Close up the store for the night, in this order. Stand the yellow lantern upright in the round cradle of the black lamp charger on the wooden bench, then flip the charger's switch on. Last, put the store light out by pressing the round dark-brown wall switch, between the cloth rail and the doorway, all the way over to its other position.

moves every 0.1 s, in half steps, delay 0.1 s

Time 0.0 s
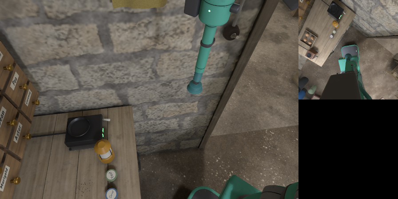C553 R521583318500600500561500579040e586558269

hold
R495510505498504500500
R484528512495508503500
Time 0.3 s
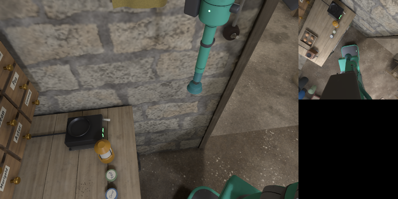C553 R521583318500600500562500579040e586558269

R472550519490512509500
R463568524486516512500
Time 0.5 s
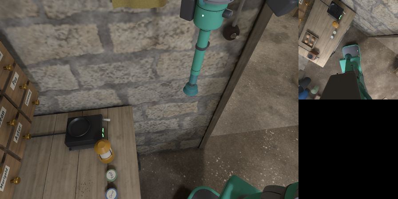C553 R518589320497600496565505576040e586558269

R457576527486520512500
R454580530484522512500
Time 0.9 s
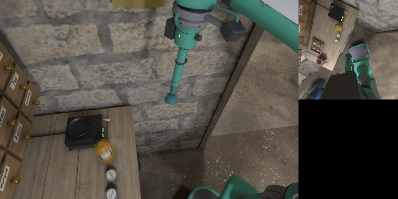C553 R507609327486598484576521561040e583558272

R454584530485522514500
R454584530485522514500
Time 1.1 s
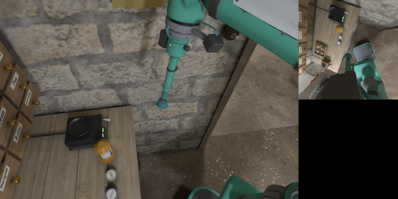C553 R503616329482596480579526555040e581558275

R454582530484522512500
R454584530484522512500
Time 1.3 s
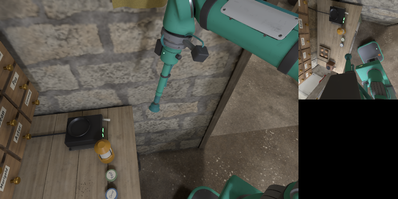C553 R497625332476594476582533547040e578559278

R454584530487522514500
R456582529487522514500
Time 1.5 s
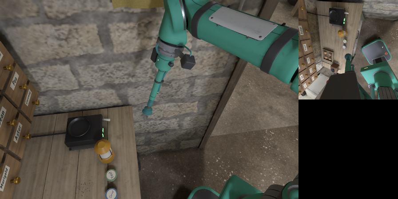C553 R491637336468591472584541536040e576560282

R456582529485522514500
R454584530485522514500
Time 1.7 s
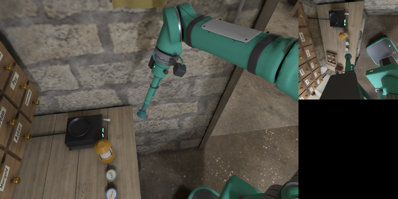C553 R487644339463588470585545528040e573561287

R454584530484524512500
R454582530486524512500
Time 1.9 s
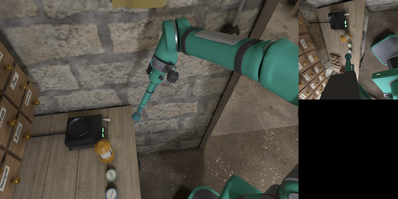C553 R482654342457584468585550518040e569563292

R453584528487522514500
R452584522487522514500
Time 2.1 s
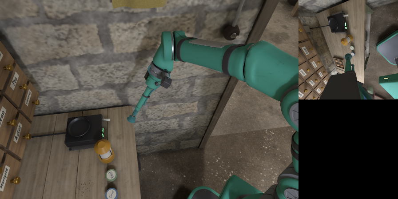C553 R476663345451580467583554508040e566566298

R450584516486522512500
R449582509486520512500
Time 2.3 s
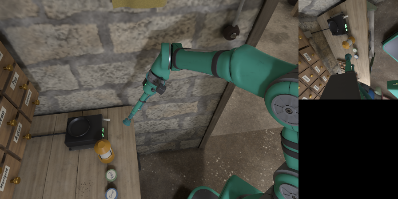C553 R469675347444575466581559496040e562570303

R448580498488518511500
R450576490490516511500
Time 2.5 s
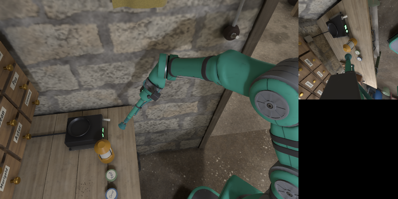C553 R465682347440573466579561490040e558574308

R457562486492514508500
R468544487495510505500
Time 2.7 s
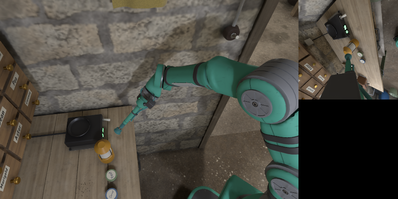C553 R460689346436570467577562484040e555577311

R481526490497506505500
hold
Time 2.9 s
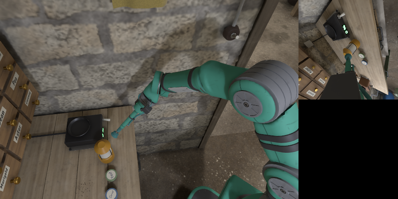C553 R457693345435568467575563481040e553579312

hold
hold
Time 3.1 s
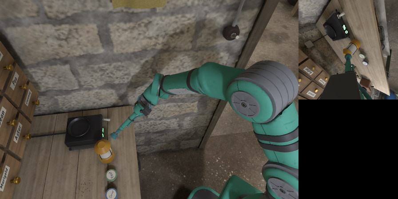C553 R457693345434568468575564481040e553579312

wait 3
R501496498
hold
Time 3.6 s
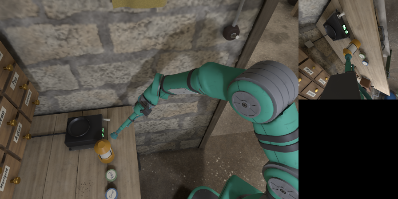C553 R457693345434568468575564481040e553578312

hold
hold
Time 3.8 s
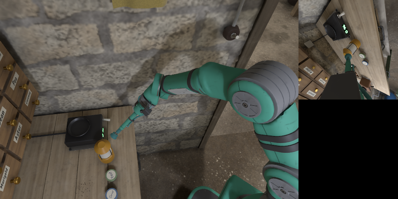C553 R457693345434568468575564481040e553578311

R490508494502500500460
R479520489
R472528486
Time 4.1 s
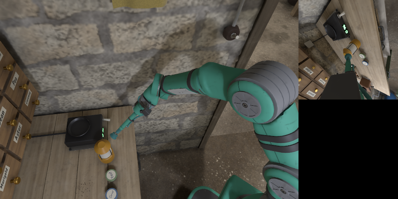C553 R455695343434568468575563481040e551579312

R474528486500500498500
R478522487
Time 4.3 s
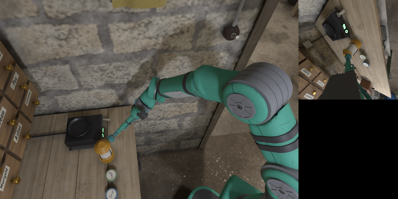C553 R452698342435569468576563481000e549581312

R485514491
R492508494
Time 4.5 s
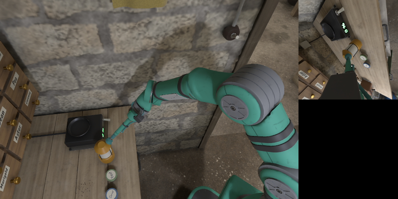C553 R450700341435569468576563481000e547582313

R495506497
R498502499
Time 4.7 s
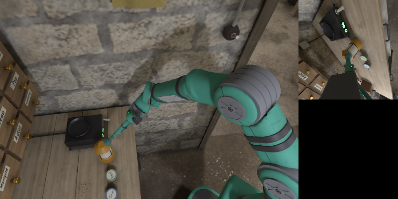C553 R449701340435569468576563481000e547583313

hold
hold
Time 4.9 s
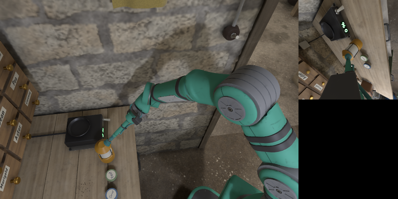C553 R450701340435569468575563481000e546583313

R496484501
R493462504
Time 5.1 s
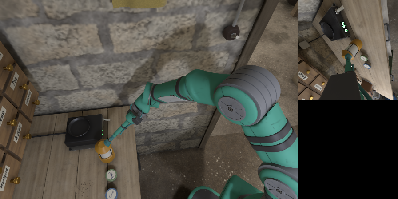C553 R450701340435569468576563481000e547582312

R484434510500502502500
R476422518500504502500
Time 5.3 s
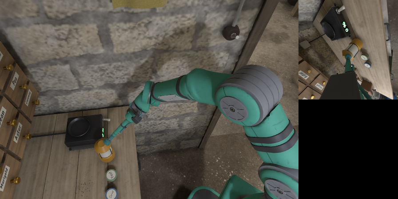C553 R449696341435569468576563481000e548580310

R459424533500506502500
R444438547500506502500
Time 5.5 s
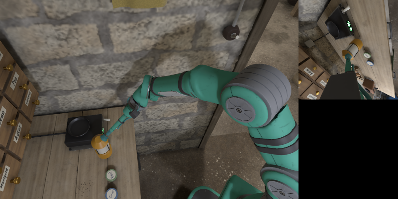C553 R445685345434569470575563480000e549578309

R432464558498508500500
R425482562498510500500
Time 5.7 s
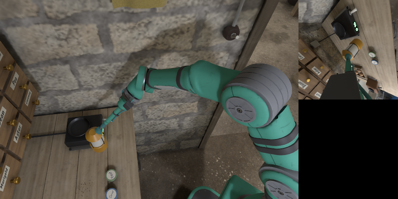C553 R440681349434569471575563478000e546581312

R421494565500512502500
R423496564501512504500
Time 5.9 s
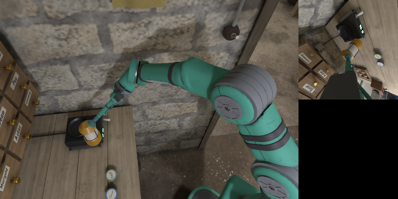C553 R431680356433569473574562475000e541586316

R429500561501512504500
R434504558500510502500
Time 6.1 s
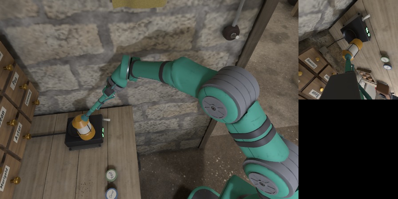C553 R423680363432569475573563472000e536591319

R447506544
R464508529
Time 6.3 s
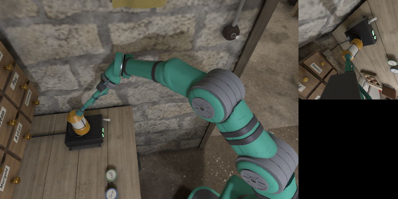C553 R415681370431569477572562470000e532597323

R481504513
hold
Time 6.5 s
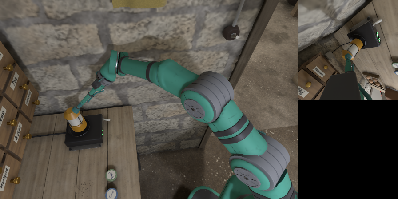C553 R413682371431569478572563470000e531599324

hold
hold
